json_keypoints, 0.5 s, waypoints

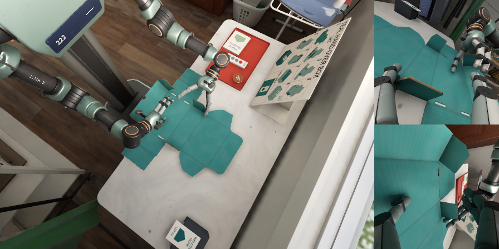R 434 -8 66, 1 82 -57, 1 57 82, 104, tips 0 -60 145, 12 61 147, -12 61 147. L 527 80 74, -5 -93 -36, -90 -12 43, 126, tips 0 76 145, 12 -75 146, -12 -80 143. Base. Camera 710 -184 853, -19 21 -96, 83 56 -4
{"right": {"points": [433.3, -106.0, 134.3, 433.7, -43.0, 14.9, 434.6, 27.9, 116.6], "thumb": [0.0, -60.5, 145.4], "index": [11.5, 60.6, 146.7], "middle": [-11.5, 60.6, 146.7]}, "left": {"points": [533.0, 191.5, 117.2, 462.0, 70.9, 104.8, 593.0, 88.6, 42.7], "thumb": [0.0, 76.2, 145.2], "index": [11.5, -75.2, 145.7], "middle": [-11.5, -80.2, 143.5]}, "base": [0.0, 0.0, 0.000]}

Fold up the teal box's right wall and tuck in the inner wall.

{"right": {"points": [434.1, -108.6, 126.3, 434.6, -53.0, -2.7, 435.6, 31.5, 116.4], "thumb": [0.0, -85.5, 137.5], "index": [11.5, 61.1, 146.6], "middle": [-11.5, 61.1, 146.6]}, "left": {"points": [490.9, 198.3, 141.9, 414.7, 80.4, 135.4, 551.1, 85.7, 83.2], "thumb": [0.0, 83.8, 139.8], "index": [11.5, -82.5, 140.9], "middle": [-11.5, -81.3, 141.9]}, "base": [-0.1, 0.0, 0.000]}
